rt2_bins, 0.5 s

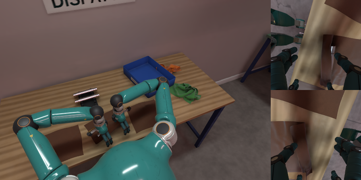R 336 -123 61, -6 -1 -100, -99 -14 6, 101, tips 0 -59 145, 12 59 146, -12 58 146. L 321 0 64, -5 -1 -100, 99 15 -5, 100, tips 0 59 145, 12 -58 146, -12 -58 146. Base. Camera -181 104 977, 58 -37 -72, -53 -85 1

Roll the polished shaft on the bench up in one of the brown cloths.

0 141 129 127 131 109 130 52 128 128 128 128 128 128 128 128 128 138 131 128 131 108 131 54 128 128 128 128 128 128 128 128 128 128 128 128
